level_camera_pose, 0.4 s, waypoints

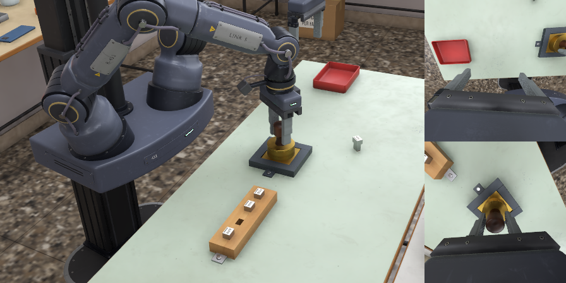R 109 709 1128, 0 100 0, -42 0 91, 43. L 202 583 1372, 0 100 0, -61 0 -79, 110. Base. Camera 782, -4 54 84, 100 7 0
R527677532500600500458500591043 L550646593500600500439500421110 B500500500

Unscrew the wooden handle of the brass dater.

R527677532500600500543500590043
